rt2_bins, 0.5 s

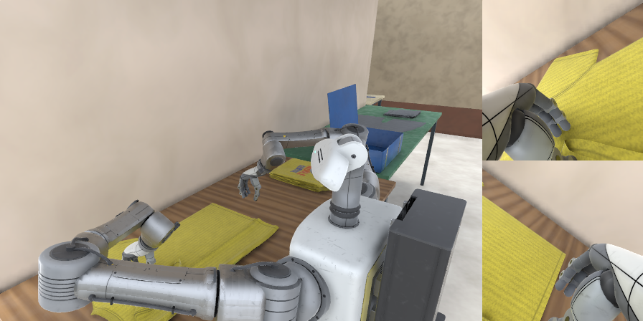R 559 -290 123, 0 0 -100, 100 0 0, 38, tips 14 24 134, 25 77 135, 6 78 135, -11 78 131. L 633 197 23, 0 0 -100, -97 -26 0, 35, tips 14 -25 134, 25 -76 136, 6 -76 136, -11 -77 131. Base. Camera -167 623 741, 60 -71 -36, -77 -64 -2

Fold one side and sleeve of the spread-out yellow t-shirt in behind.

0 128 128 128 128 128 128 162 128 128 128 128 128 128 128 128 128 128 128 128 127 128 124 128 128 128 182 129 125 128 128 131 128 128 131 128 128 131 128 128 128 128
